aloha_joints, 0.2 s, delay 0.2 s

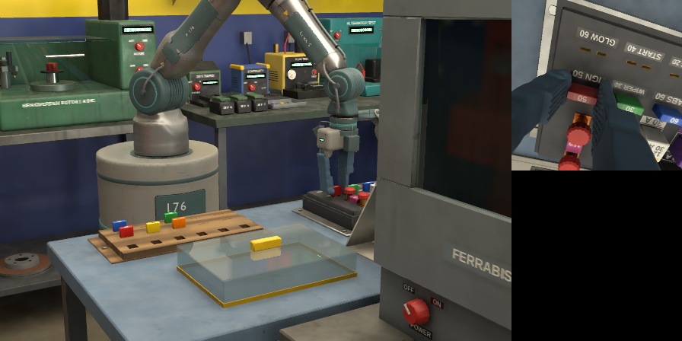R joints -29 36 102 -1 42 30, 514 262 63, 0 -1 -100, 1 100 -1, 28. Torso joints 222. Base. Camera 1811 -701 499, -85 48 -24, 49 87 0
[-0.500, 0.637, 1.785, -0.012, 0.725, 0.519, 0.31, 0.222, 0.000, 0.000, 0.000]

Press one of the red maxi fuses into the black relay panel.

[-0.497, 0.661, 1.786, -0.001, 0.699, 0.508, 0.00, 0.222, 0.000, 0.000, 0.000]
